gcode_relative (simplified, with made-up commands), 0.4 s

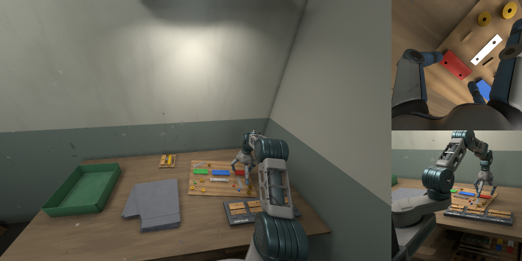R 630 -247 56, 0 0 -100, 16 99 0, 84, tips 0 -51 158, 124 0 138, 0 51 158, -124 0 138. Base. Camera 29 152 772, 85 -10 -52, -12 -99 0

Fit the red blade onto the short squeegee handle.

G91 G1 X-0.1 Y-0.3 Z-17.5 A0.0 B0.0 C0.0 S83.7
